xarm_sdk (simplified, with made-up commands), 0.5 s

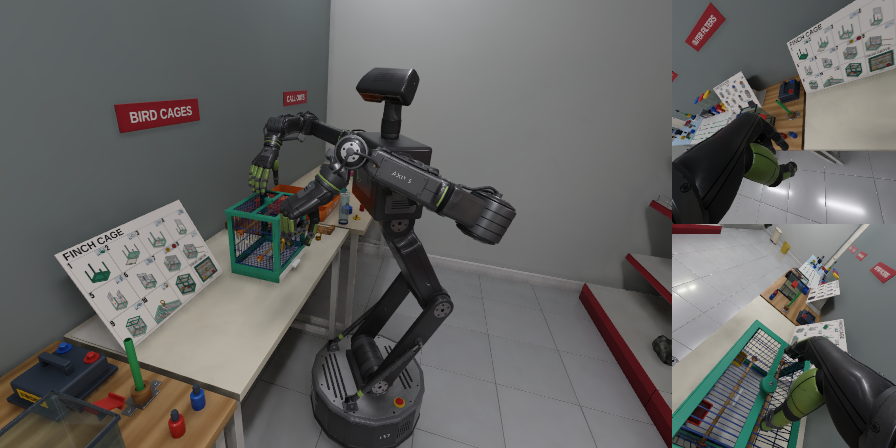R 416 -108 311, 2 1 -100, 48 88 1, 96, tips 15 -12 123, 21 105 124, 4 106 125, -13 107 121, -28 104 102. L 376 411 353, -1 0 -100, -100 1 1, 10, tips 15 -29 125, 15 -64 126, 6 -43 74, -9 -40 66, -22 -39 60. Base. Camera 461 1068 691, -22 -88 -41, -97 22 5
right.set_servo_cartesian([416.0, -107.7, 310.7, 179.1, 0.5, 151.1])
right.set_gripper_position(850)
right.move_thumb(14.8, -12.0, 122.8)
right.move_index(21.0, 105.3, 124.3)
right.move_middle(4.0, 105.7, 124.8)
right.move_ring(-12.7, 106.7, 121.5)
right.move_little(-28.0, 104.0, 102.4)
left.set_servo_cartesian([375.8, 410.9, 353.0, 179.7, 0.2, -90.4])
left.set_gripper_position(90)
left.move_thumb(15.4, -28.7, 124.9)
left.move_index(15.4, -64.4, 125.7)
left.move_middle(6.1, -43.3, 74.3)
left.move_ring(-9.5, -40.0, 65.9)
left.move_little(-21.6, -39.0, 59.7)
base.move(0.0, 0.0, 0.0)

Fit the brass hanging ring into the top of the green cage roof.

right.set_servo_cartesian([361.2, -150.4, 324.3, 179.4, 0.2, 166.8])
right.set_gripper_position(464)
right.move_thumb(14.9, 15.9, 123.8)
right.move_index(20.9, 79.9, 125.3)
right.move_middle(4.1, 80.7, 124.9)
right.move_ring(-12.6, 82.4, 121.5)
right.move_little(-27.2, 85.1, 109.6)
left.set_servo_cartesian([375.5, 410.8, 353.1, 179.7, 0.2, -90.4])
left.set_gripper_position(87)
left.move_thumb(14.9, -27.9, 124.9)
left.move_index(15.3, -64.1, 125.6)
left.move_middle(6.0, -43.0, 73.8)
left.move_ring(-9.5, -40.0, 66.0)
left.move_little(-21.5, -39.0, 59.8)
base.move(-0.1, 0.0, 0.0)
